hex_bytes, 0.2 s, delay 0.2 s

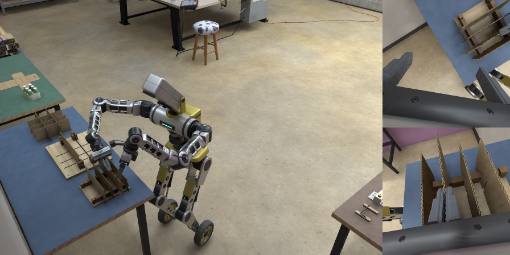R -477 1301 1418, 49 60 -63, -79 0 -62, 2. L -344 1110 1219, -40 92 -2, 10 6 99, 110. Base. Camera 1422, -1 58 81, 100 1 0

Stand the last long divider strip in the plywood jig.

938804634800800800FF5800800800800800800000800800800
